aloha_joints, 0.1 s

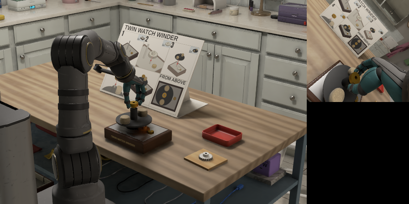R joints -64 8 -34 106 -20 38 43, 469 210 127, -2 1 -100, 100 2 -2, 32, tips 13 17 104, 20 61 105, 6 61 105. Torso joints 475. Base. Camera -614 -857 732, 69 62 -37, 67 -74 0
[-1.115, 0.133, -0.595, 1.846, -0.356, 0.661, 0.751, 0.39, 0.013, 0.017, 0.104, 0.020, 0.061, 0.105, 0.006, 0.061, 0.105, 0.475, 0.000, 0.000, 0.000]

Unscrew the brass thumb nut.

[-1.288, 0.344, -0.738, 1.640, -0.421, 1.023, 1.364, 0.40, 0.013, 0.017, 0.104, 0.020, 0.062, 0.105, 0.006, 0.061, 0.105, 0.475, 0.000, 0.000, 0.000]
